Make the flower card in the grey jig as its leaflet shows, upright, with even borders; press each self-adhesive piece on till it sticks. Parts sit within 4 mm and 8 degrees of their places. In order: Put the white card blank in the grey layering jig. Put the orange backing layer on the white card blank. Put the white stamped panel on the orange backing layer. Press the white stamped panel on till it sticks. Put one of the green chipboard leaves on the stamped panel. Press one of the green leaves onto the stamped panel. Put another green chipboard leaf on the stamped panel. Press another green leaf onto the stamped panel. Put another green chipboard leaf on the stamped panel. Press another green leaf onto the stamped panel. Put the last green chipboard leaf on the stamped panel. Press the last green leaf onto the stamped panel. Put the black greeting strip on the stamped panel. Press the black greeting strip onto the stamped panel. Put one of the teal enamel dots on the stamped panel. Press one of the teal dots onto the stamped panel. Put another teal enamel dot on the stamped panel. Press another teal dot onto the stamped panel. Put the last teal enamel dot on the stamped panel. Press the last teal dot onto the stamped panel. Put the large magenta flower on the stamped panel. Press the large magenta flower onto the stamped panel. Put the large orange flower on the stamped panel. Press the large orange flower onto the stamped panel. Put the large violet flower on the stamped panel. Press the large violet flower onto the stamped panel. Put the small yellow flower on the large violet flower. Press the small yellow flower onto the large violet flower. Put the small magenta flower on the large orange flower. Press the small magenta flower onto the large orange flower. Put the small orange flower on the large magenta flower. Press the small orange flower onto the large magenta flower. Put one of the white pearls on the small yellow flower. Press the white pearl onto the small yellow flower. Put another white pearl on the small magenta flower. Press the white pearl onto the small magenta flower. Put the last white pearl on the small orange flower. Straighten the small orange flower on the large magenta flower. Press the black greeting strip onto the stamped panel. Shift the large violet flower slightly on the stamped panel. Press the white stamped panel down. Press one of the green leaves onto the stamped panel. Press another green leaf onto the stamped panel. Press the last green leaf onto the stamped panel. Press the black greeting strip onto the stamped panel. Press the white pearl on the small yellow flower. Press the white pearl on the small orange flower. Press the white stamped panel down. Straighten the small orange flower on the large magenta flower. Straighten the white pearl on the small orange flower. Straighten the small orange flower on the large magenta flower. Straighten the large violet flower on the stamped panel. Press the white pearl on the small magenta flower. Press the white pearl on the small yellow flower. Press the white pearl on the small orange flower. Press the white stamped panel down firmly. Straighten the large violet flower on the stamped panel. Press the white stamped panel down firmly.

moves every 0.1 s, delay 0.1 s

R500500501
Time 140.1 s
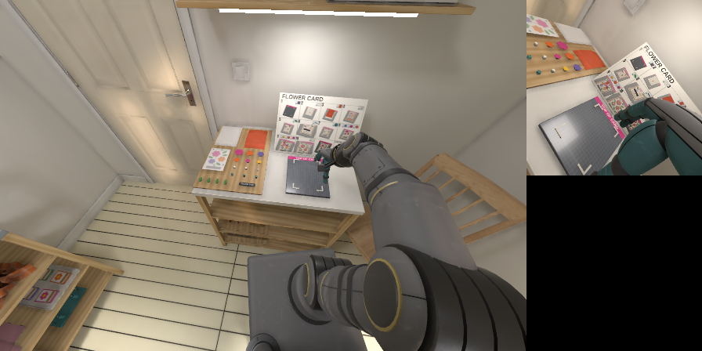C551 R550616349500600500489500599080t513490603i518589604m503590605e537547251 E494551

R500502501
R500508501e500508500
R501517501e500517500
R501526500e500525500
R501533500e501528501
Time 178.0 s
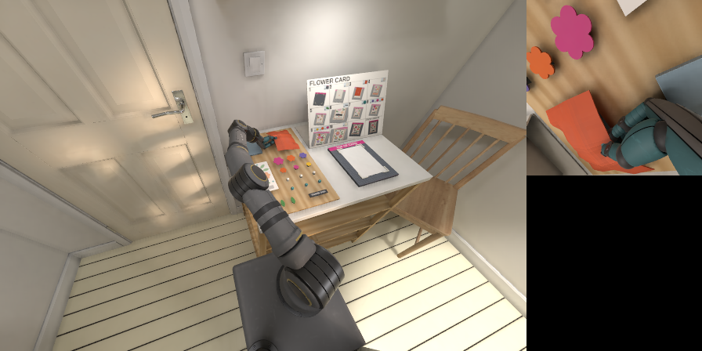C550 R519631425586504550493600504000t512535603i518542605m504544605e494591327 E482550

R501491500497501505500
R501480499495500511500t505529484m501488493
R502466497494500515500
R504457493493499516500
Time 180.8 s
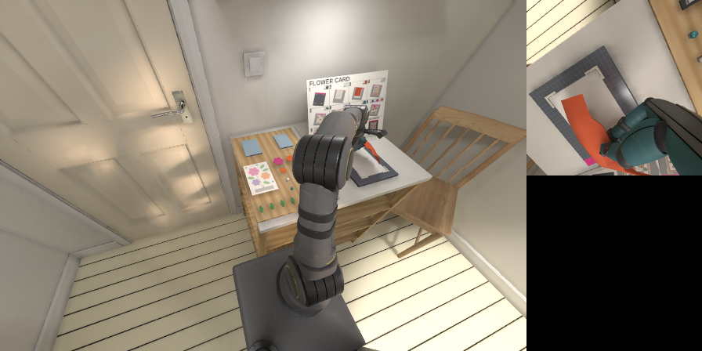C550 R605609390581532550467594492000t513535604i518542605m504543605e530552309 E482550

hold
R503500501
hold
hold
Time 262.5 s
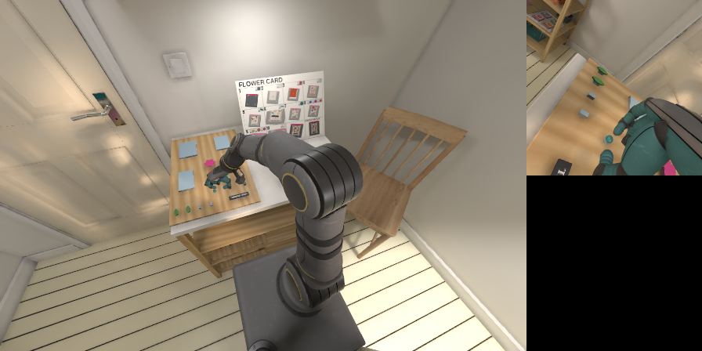C550 R458630345502600499400502497013t514521591i514558592m505536562e520547290 E482550

R439505462500479502500
R442510464500483502500
R458509474
R476506485
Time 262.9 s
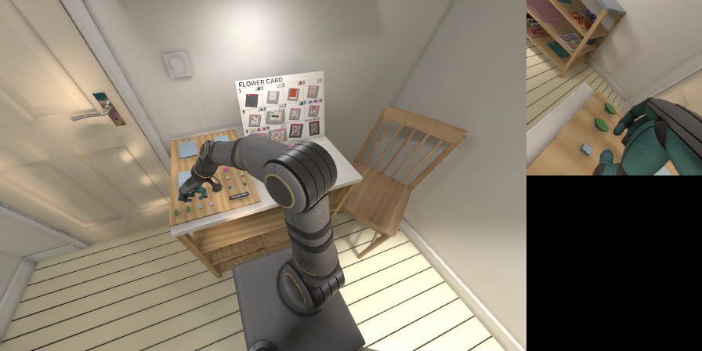C550 R438632333501600500403501474013t514521591i514558592m505536562e513550294 E482550

hold
hold
hold
hold
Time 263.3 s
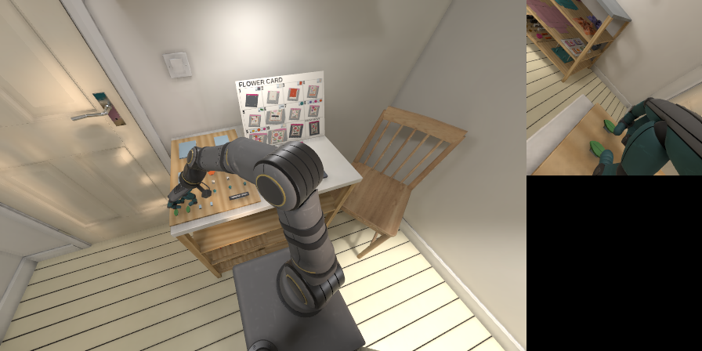C550 R432634329500600500405500470013t514521591i514558592m505536562e510551296 E482550

R501507501
R502514501
R502516501e494504503
R501514501
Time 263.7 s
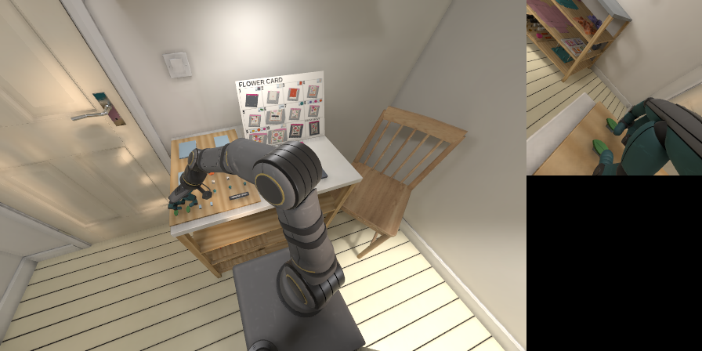C550 R432636329500600500405500470013t514521591i514558592m505536562e510551296 E482550

hold
R501504501
hold
Rt500503500i500497500
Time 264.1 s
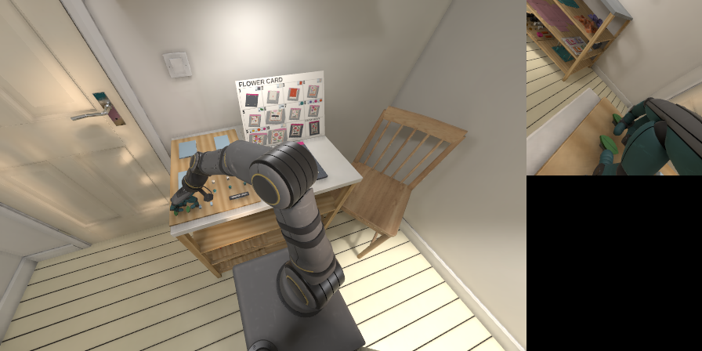C550 R432639329500600500405500470013t514521591i514558592m505536562e508552297 E482550

Rt500505500i500495500
hold
Ri501495500
Rt500502500i501495500
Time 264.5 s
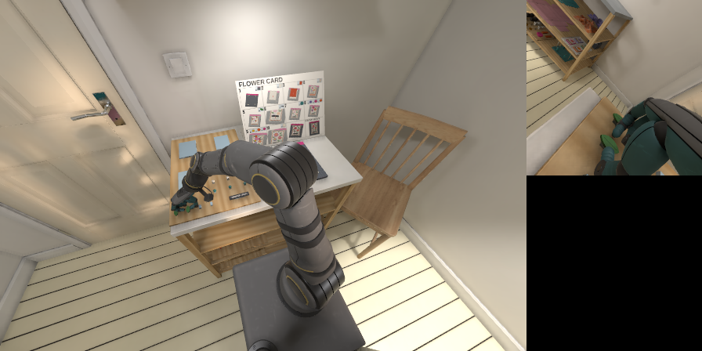C550 R433639329500600500405500470007t514525591i515553592m505536562e508552297 E482550

Ri501495500
Rt500502500i500495500
Rt500503500i500497500
Rt500499500i500499500
Rt501501498i501497498m500500499
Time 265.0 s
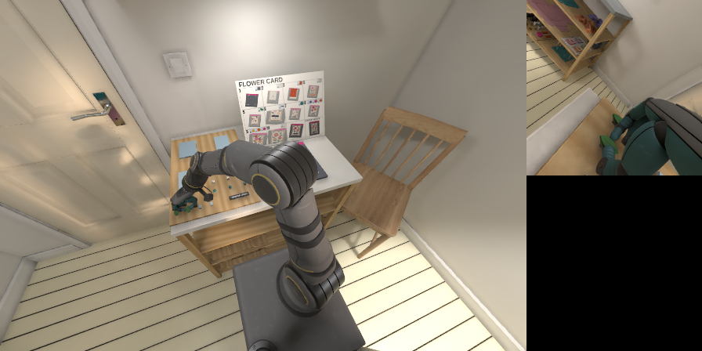C550 R432639329500600500405500470003t515527591i515549592m506536562e508552297 E482550

Rt501502498i501496497m500500497
hold
Rt500504499i500495498m500500497
Rm500500497
Ri501495498
Rm500500497
hold
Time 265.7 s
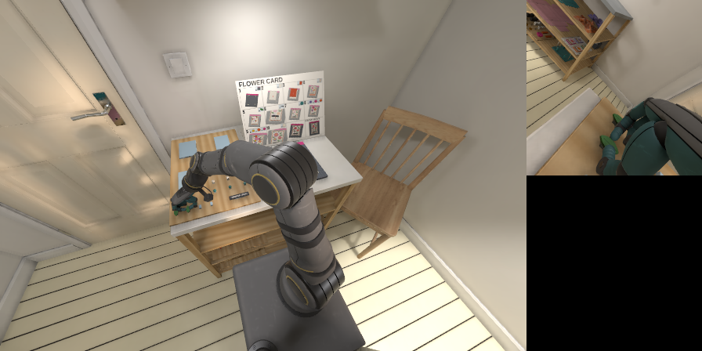C550 R432639329500600500405500470003t515527590i515549592m506537557e508552297 E482550

hold
R501497500m500501498
R501493500
R501489501
R503487503t500503499i500496499
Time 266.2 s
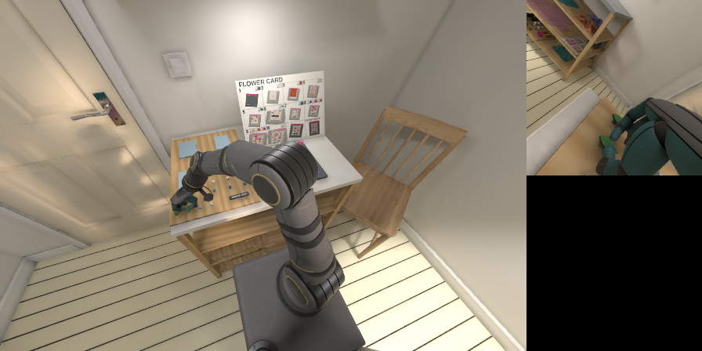C550 R433638329500600500405500470003t515527591i516548592m506537555e509552297 E482550

R518484513500503500500t500502499i500497499m500500501
R535482526500505500500m500499502
R550485536500509500500
R557491541500512500500
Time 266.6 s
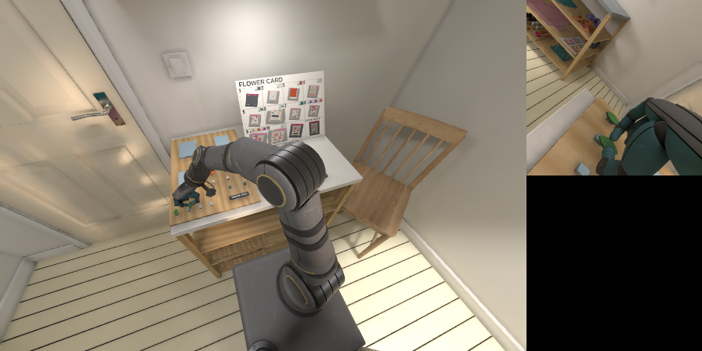C550 R437634332500600500404500472003t514526591i515548592m506537555e512550295 E482550

R560496543500514500500
R561499545500515500500
R562500545500516500500
R562500545499516500500
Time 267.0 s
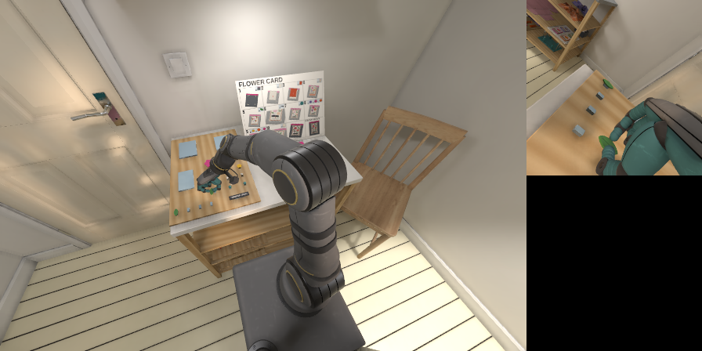C550 R455631346500600500401500485003t514526591i515548592m506537556e518548294 E482550

R563500545499516500500
R563500545500515499500
R563500545500515499500
R562500545500515499500
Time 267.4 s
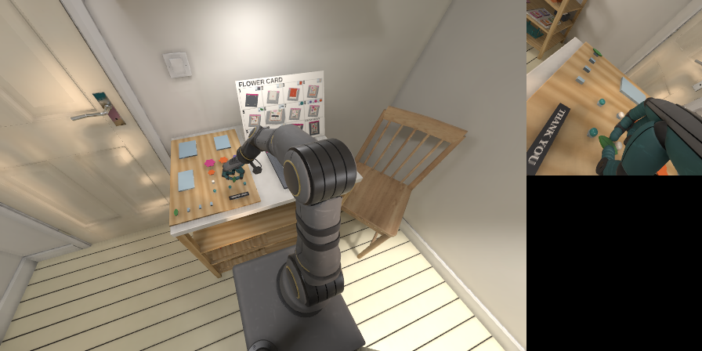C550 R472631358499600500400499501003t514526591i515548592m506537556e521549296 E482550

R562500544500516500500
R562500545500516500500
R562500545500516500500
R562500545500515500500
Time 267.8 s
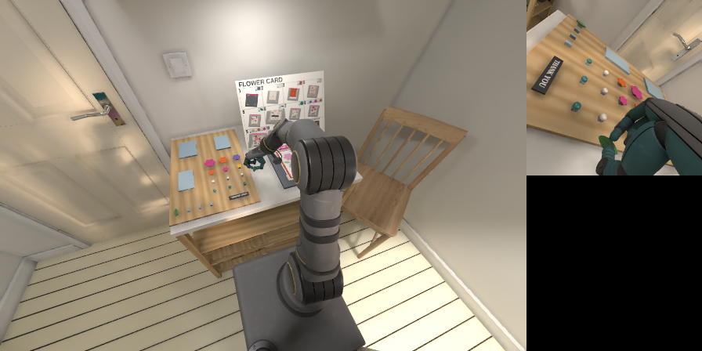C550 R491631372500600500402500517003t514526591i515548592m506537556e525551302 E482550

R562500545501516499500t501504498i501496498
R562500544501516499500t501505498
R562500544501516499500i501495498m500501499
R562501544500515500500e515525531
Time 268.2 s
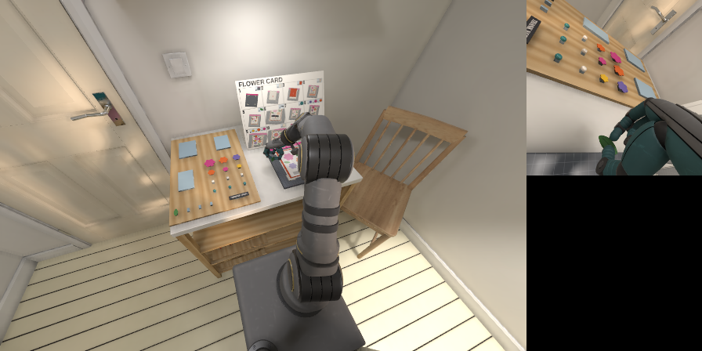C550 R513631388500600500407500536003t515526591i515548592m506537556e529556310 E482550

R561507544500513500500
R557513541500511500500m500500499
R541513529
R523509516
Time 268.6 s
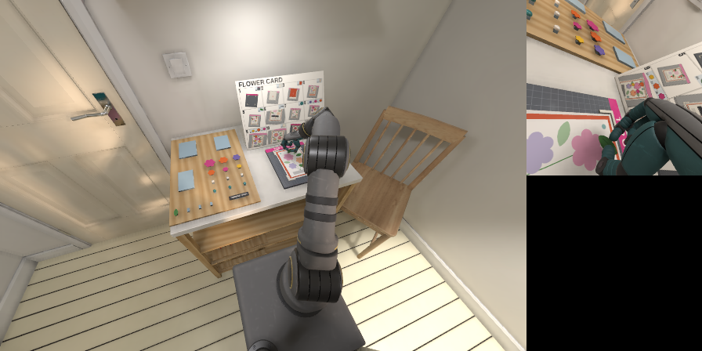C550 R534634399500600499413500550003t515526591i515548593m506537555e536566318 E482550

hold
hold
Rt500504498i500497498m500500501
hold
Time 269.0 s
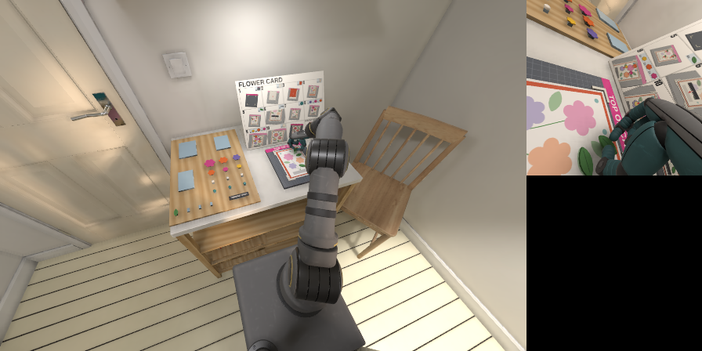C550 R540636403500600499415500552003t515526591i515548593m506537555e539570321 E482550

R500500500m500500502
R500505500
R500509501
R500511501
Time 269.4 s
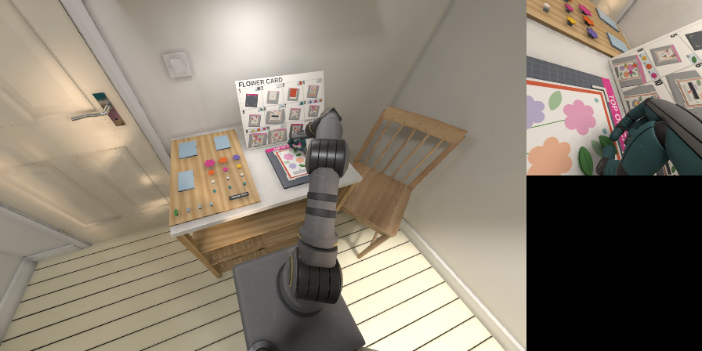C550 R540636403500600500415500552003t515527591i515548593m506537556e539570321 E482550

R500510501t500502499
Rt500501500i500499500
Rt500499500i500501500
Ri500502500
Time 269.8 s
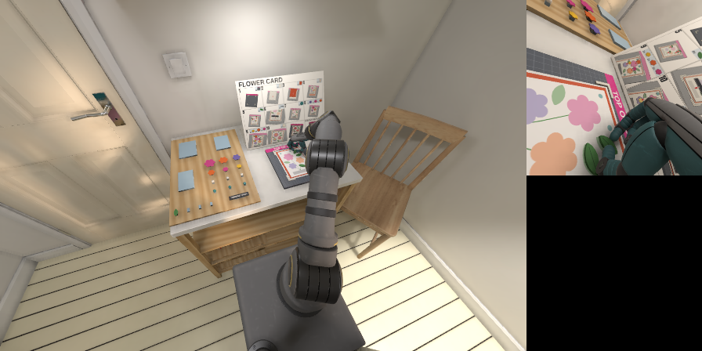C550 R540640404500600500415500552003t514526591i515548593m506537556e539571322 E482550

Rt500497500i500503500
Rt500497500i500504500
Rt500495500i499507499m500499503
Rt500497500m500499504
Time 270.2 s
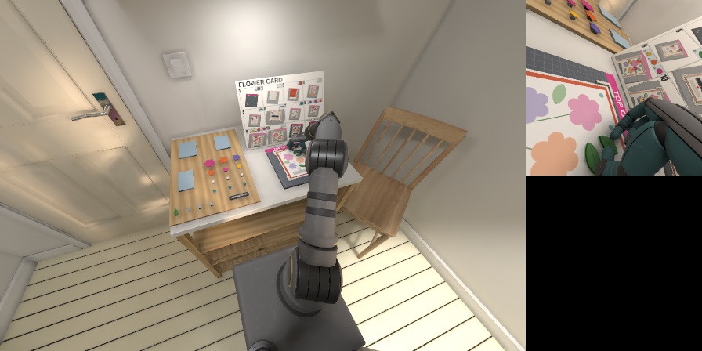C550 R540640404500600500415500552007t514524591i515551593m506537557e539571322 E482550

Rt500499500m500500504
Rm500500503
hold
hold
R502496498499500498500
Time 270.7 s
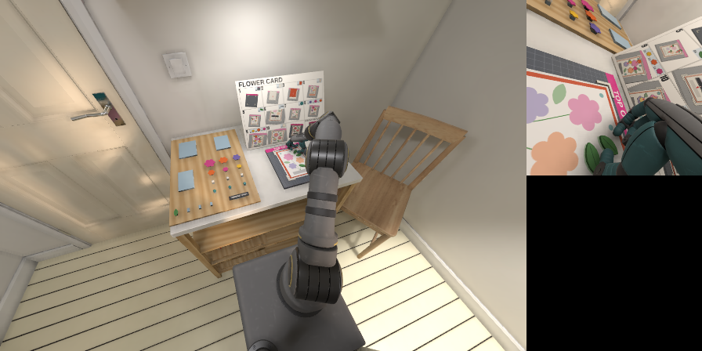C550 R540640404500600500415500552011t514522591i514556592m506536561e539571322 E482550

R505494496498500496500
R509495494497500495500
R511499493497500494500
R509504494497500495500
